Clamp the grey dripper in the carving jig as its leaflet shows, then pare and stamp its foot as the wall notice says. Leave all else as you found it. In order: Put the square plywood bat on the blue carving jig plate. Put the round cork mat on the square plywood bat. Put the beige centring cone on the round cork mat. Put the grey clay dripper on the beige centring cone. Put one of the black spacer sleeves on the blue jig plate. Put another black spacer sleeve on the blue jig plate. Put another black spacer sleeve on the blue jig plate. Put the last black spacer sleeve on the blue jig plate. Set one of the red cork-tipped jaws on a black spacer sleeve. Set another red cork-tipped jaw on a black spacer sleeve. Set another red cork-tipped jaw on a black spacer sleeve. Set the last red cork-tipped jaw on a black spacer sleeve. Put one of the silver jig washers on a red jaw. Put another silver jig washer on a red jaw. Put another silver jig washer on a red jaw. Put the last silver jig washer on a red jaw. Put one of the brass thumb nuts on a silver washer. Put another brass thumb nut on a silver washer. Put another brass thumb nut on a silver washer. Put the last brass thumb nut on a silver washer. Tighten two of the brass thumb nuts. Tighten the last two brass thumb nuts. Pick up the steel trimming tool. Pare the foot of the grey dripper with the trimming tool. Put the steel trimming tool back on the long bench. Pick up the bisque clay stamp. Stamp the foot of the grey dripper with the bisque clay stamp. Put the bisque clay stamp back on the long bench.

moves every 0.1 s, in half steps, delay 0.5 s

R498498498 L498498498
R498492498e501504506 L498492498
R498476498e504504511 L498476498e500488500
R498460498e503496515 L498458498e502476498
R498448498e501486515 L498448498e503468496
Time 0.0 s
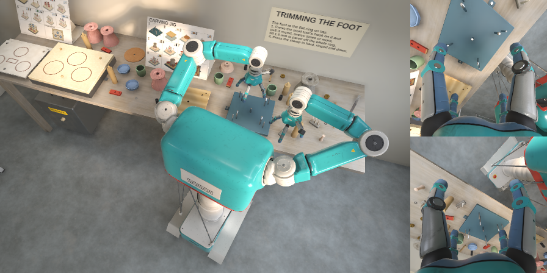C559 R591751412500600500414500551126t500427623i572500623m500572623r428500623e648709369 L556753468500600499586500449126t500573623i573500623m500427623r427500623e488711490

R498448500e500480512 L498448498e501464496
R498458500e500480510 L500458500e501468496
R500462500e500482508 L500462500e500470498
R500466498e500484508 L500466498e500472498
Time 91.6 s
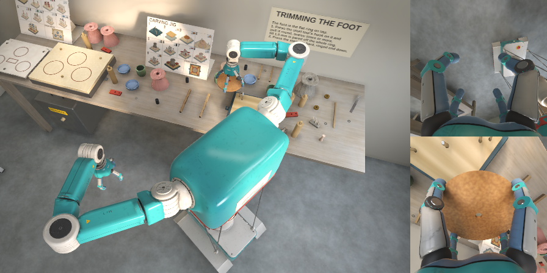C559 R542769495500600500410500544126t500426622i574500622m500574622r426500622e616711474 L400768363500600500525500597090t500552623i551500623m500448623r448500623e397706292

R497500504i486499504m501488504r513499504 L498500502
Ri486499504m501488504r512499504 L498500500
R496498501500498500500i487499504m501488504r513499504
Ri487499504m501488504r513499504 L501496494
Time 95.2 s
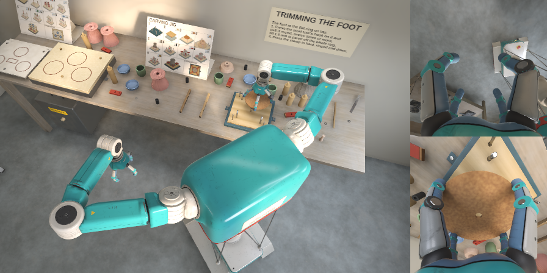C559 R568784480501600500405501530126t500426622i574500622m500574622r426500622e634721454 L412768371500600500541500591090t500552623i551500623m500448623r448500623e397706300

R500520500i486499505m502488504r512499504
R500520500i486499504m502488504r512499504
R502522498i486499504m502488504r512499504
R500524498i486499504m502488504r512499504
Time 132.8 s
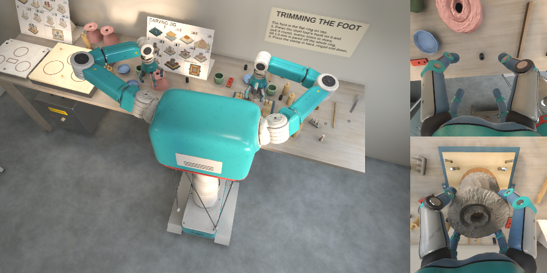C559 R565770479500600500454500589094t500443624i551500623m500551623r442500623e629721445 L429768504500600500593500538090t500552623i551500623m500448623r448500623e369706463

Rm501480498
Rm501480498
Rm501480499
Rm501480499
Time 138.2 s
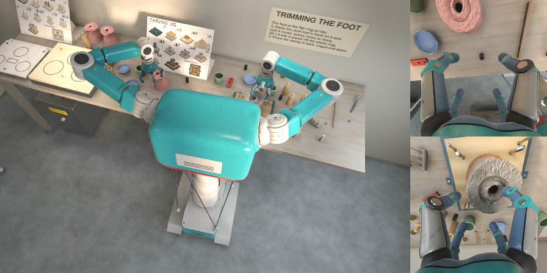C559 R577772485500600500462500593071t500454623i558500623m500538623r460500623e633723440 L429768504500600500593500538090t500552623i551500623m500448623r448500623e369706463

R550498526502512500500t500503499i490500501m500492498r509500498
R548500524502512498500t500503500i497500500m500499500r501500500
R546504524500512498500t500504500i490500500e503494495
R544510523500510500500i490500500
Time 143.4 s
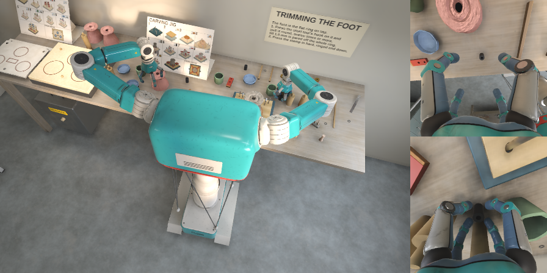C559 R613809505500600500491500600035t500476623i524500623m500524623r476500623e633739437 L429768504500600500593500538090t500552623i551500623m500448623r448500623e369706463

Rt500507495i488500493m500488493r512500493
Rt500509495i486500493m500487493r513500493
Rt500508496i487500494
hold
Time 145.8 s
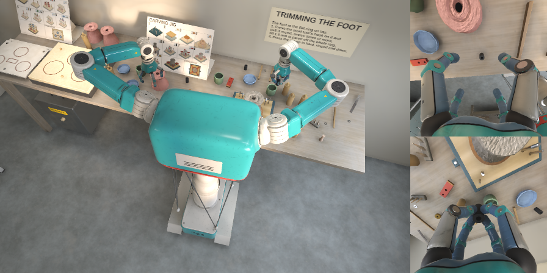C559 R595767495501600501501499600014t500487622i513500623m500514622r486500622e636719436 L429768504500600500593500538090t500552623i551500623m500448623r448500623e369706463

R397500443500518500500e446494556
R399500443500518500500e437496559
R422516454500514502500
R456546475500508502500
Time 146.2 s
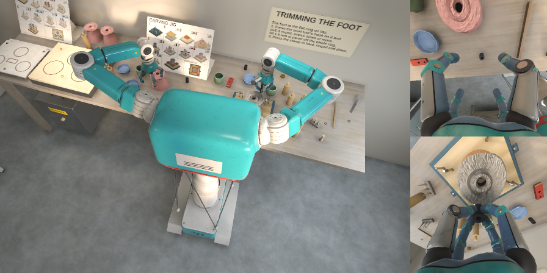C559 R569767481500600501516499599014t500487622i513500623m500514622r486500622e630720444 L429768504500600500593500538090t500552623i551500623m500448623r448500623e369706463

R484560491
R497556495
R500536498
R500516498
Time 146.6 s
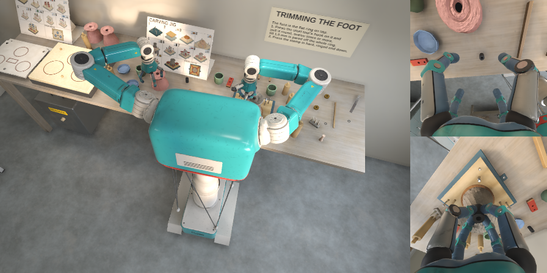C559 R548767469501600500528500596014t500487622i513500623m500514622r486500622e617720456 L429768504500600500593500538090t500552623i551500623m500448623r448500623e369706463

hold
hold
hold
R500508502
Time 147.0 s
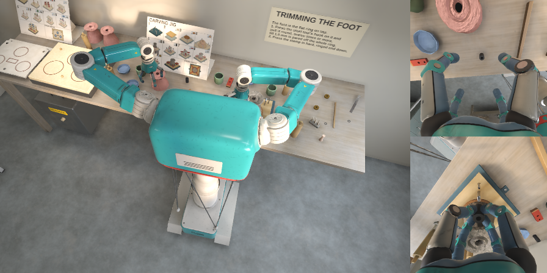C559 R544779467500600500530500595014t500487622i513500623m500514622r486500622e616728457 L429768504500600500593500538090t500552623i551500623m500448623r448500623e369706463

R498520502
R498524500
R498520500
R500524500
R500532498
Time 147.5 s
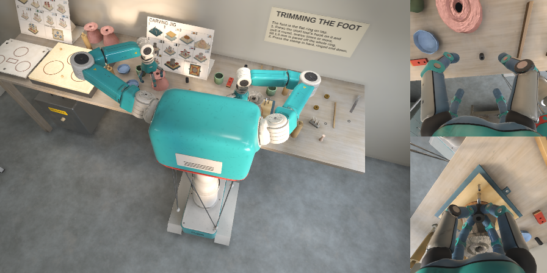C559 R544781467500600500530500595014t500487622i513500623m500514622r486500622e616728457 L429768504500600500593500538090t500552623i551500623m500448623r448500623e369706463

R500536498
R498538498
R498540498
R498538500
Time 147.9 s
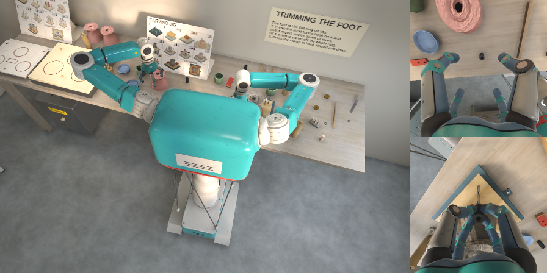C559 R544785468500600500530500595014t500487622i513500623m500514622r486500622e616731457 L429768504500600500593500538090t500552623i551500623m500448623r448500623e369706463

R500530500
R500522498
R498510498
hold
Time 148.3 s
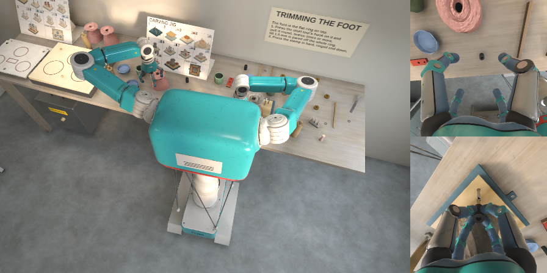C559 R544794468500600500530500595014t500487622i513500623m500514622r486500622e615736456 L429768504500600500593500538090t500552623i551500623m500448623r448500623e369706463

hold
Rt500506497i491499495m500491496r509499496
Rt500502499i497500499m500497499r503500499
Rt500499500i501500500m500501500r499500500
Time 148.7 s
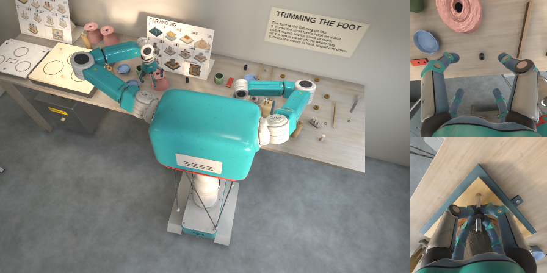C559 R544801468500600500530500595014t500487622i513500623m500514622r486500622e615741455 L429768504500600500593500538090t500552623i551500623m500448623r448500623e369706463

Rt500498500i502500500m500502500r498500500
Rt500497500i503500500m500503500r497500500
Rt500496500i504500500m500504500r496500500
hold
Rt500497500i504500500
Rt500498500i503500500
Rt500498500m500501500r499500500
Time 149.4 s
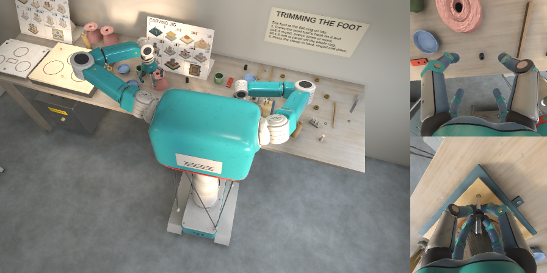C559 R544801468500600500530500595018t500485622i515500623m500517623r483500623e615741455 L429768504500600500593500538090t500552623i551500623m500448623r448500623e369706463

hold
Ri501500500
hold
hold
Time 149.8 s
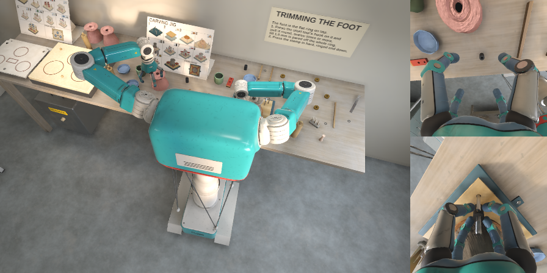C559 R544801468500600500530500595025t500481623i519500623m500520623r481500623e615741455 L429768504500600500593500538090t500552623i551500623m500448623r448500623e369706463

R500478498 L501510496t500491500i492500500m500509500r508500500
R498452498 L501522494500498500500t500488500i489500500m500513500r512500500
R495424497 L502528492t500489500i489500500
R493406494 L502528492500498500500t500491500i488500500m500512500r512500500
R503396495e503434507 L502530492500496500500t500489500i488500500m500512500r512500500
R521398496e520430492 L502532492t500488500i488500500m500512500r512500500
R560424494 L502534490500498500500t500488500i487500500m500512500r513500500
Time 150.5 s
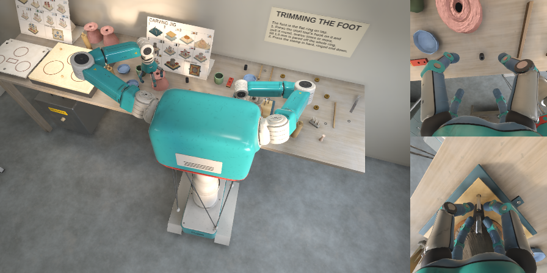C559 R544798468500600500530500595027t500480623i521500623m500520623r480500623e615739455 L429770504500600500593500538083t500548623i549500624m500452623r451500623e369707464

R596456491 L504534491500498500500t500496499i494500498m500505499r506500498
R614480490 L504534491500496500500t500489496i482500494m500517494r517500494
R616490491 L504532493t500498499i497500499m500502499r503500499
R614494490 L502532492502496500500t500491497i487500496m500512496r513500496
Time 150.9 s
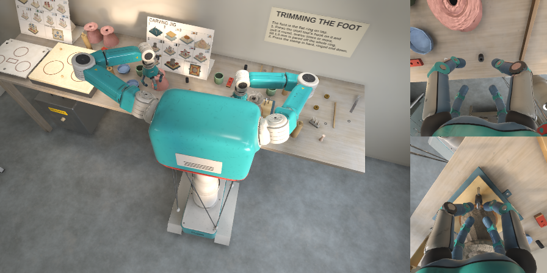C559 R543781467500600500530500595027t500480623i521500623m500520623r480500623e615729457 L429776503500600500592500540060t500537623i537500624m500464623r463500623e369709464

R614492490 L502532492t500502502i505500503m500496503r496500503
R616492491 L502534490500498500500t500498500i495500499m500504499r504500499
R614492490 L502534492500498500500t500504503i507500503m500494503r493500503
R608494491 L501530494500496500500
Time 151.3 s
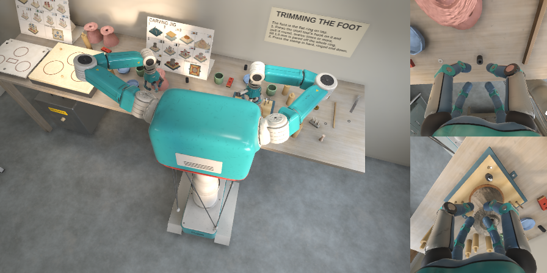C559 R561770466500600500530500595027t500480623i521500623m500520623r480500623e630721444 L430784501500600500591500542038t500526622i525500622m500475622r475500622e369712466

R598494491 L501526494t500502501
R576494495 L502526492500498500500
R554494497 L501524494500498500500
R527496497 L501512496
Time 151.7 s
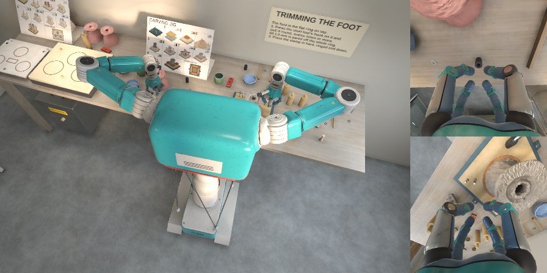C559 R589769464499600500530500595027t500480623i521500623m500520623r480500623e646714413 L431792499500600500590500544028t500522622i519500621m500481621r481500621e370716467

R509498498 L500502498
hold
hold
hold
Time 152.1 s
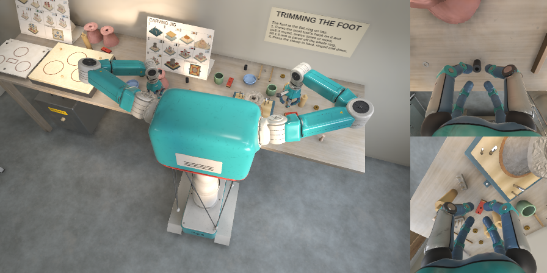C559 R607768462499600500530500595027t500480623i521500623m500520623r480500623e647710402 L431798498500600500589500546034t500524623i524500623m500476623r476500623e370719468

hold
L496510499
L492522500
L492526500
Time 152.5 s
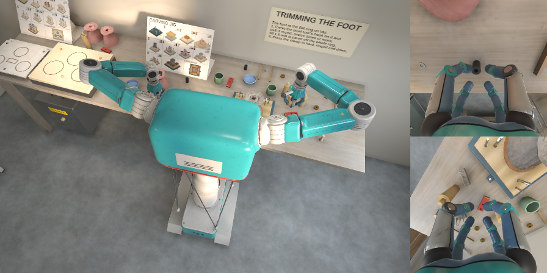C559 R611768462499600500530500595027t500480623i521500623m500520623r480500623e647709399 L431800498500600500589500546034t500524623i524500623m500476623r476500623e370720468

L496524501
L498522500
L498520500
hold
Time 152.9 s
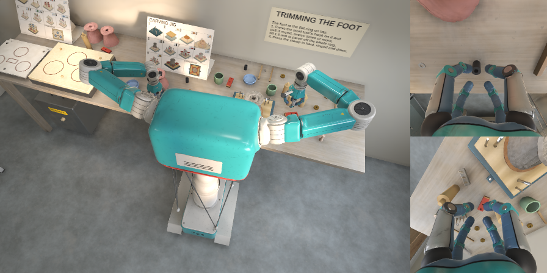C559 R611768462500600500530500595027t500480623i521500623m500520623r480500623e647709399 L430802498500600500589500546034t500524623i524500623m500476623r476500623e370721468

L500502498
hold
hold
Lt500496500i496500500m500504500r504500500
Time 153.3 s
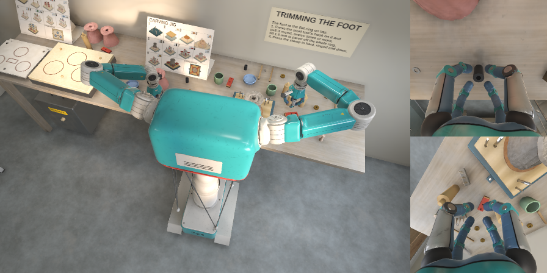C559 R611768462500600500530500595027t500480623i521500623m500520623r480500623e647709399 L430807499500600500589500546034t500524623i524500623m500476623r476500623e371724469

Lt500488500i488500500m500512500r512500500
Li488500500
Lt500489500i488500500m500512500r512500500
Lt500496498i493500497m500506497r506500497
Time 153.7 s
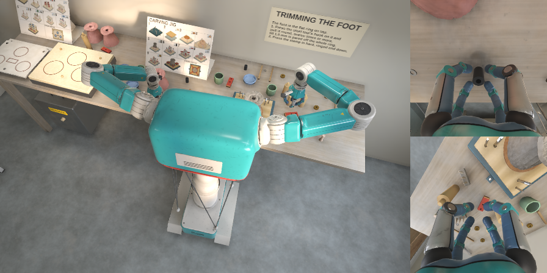C559 R611768462500600500530500595027t500480623i521500623m500520623r480500623e647709399 L430808498500600500589500546034t500524623i524500623m500476623r476500623e371724469

Lt500494496i490500494m500510494r509500495
Lt500493495i488500492m500512492r511500493
hold
Li489500494
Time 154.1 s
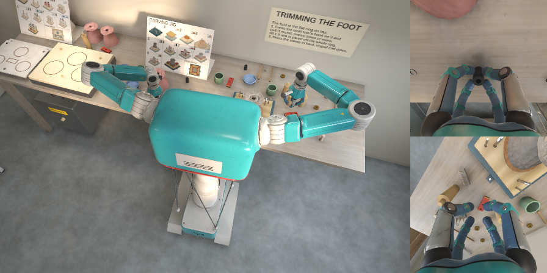C559 R611768462500600500530500595027t500480623i521500623m500520623r480500623e647709399 L430808498500600500589500546016t500514623i515500624m500485624r485500624e371724469

Lm500511495
hold
L500494500
L500476500
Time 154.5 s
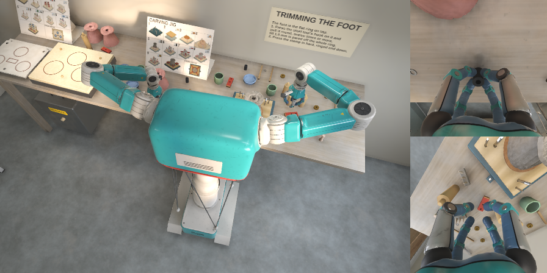C559 R611768462500600500530500595027t500480623i521500623m500520623r480500623e647709399 L430808498500600500589500546014t500513623i514500623m500486623r487500623e371724469

L500452500
L500424500
L500400500
L504384499
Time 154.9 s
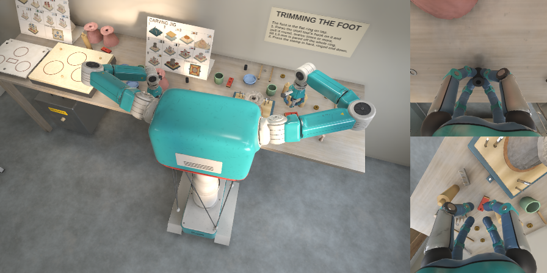C559 R611768462500600500530500595027t500480623i521500623m500520623r480500623e647709399 L430808498500600500589500546014t500513622i514500623m500486623r487500623e371724469

L510378500e497444483
L536386501t500492496i488500494m500512494
L567402503r511500494
L597436505
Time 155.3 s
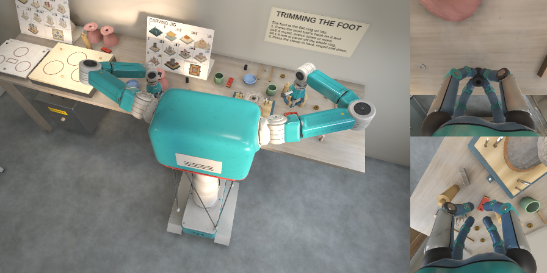C559 R611768462500600500530500595027t500480623i521500623m500520623r480500623e647709399 L430797499500600500589500546014t500513622i514500623m500486623r487500623e369716466

L615468507500498500500
L625486507e597516597
L627492507
L627494505
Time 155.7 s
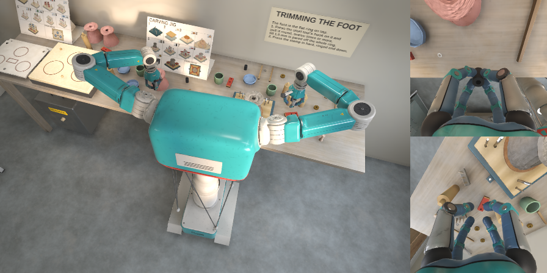C559 R611768462500600500530500595027t500480623i521500623m500520623r480500623e647709399 L435772499500600500589500546014t500513622i514500623m500486623r487500623e372708468

L626494505
L618494503
L609494504
L585494503
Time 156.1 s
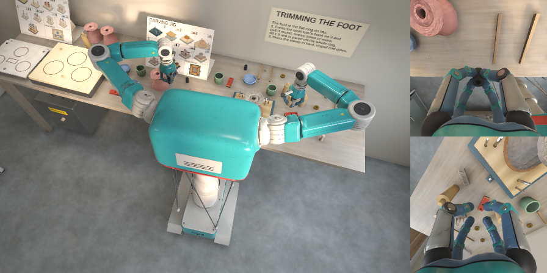C559 R611768462500600500530500595027t500480623i521500623m500520623r480500623e647709399 L456766500500600500589500546014t500513622i514500623m500486623r487500622e385711484

L559494502
L529496500
hold
L500498498
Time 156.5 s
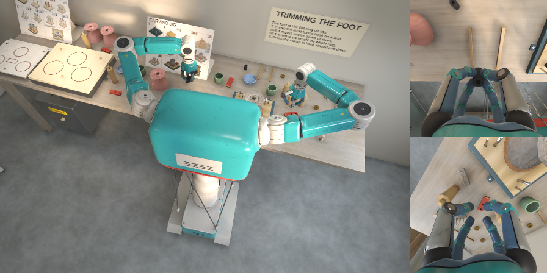C559 R611768462500600500530500595027t500480623i521500623m500520623r480500623e647709399 L483765501499600499589501546014t500513622i514500623m500486623r487500622e410714498

hold
hold
B500500495
B499500485
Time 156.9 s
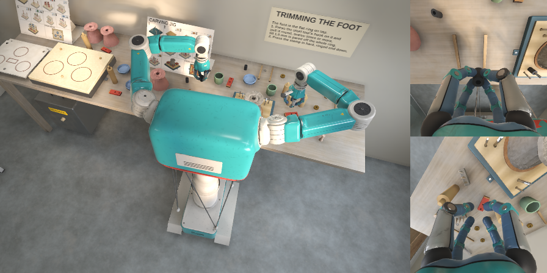C559 R611768462500600500530500595027t500480623i521500623m500520623r480500623e647709399 L496764502499600500589501546014t500513622i514500623m500486623r487500622e424714501

B499500472
R501496494 L501496496 B499499460
B498498451
B497497443
R500498498 B497495435
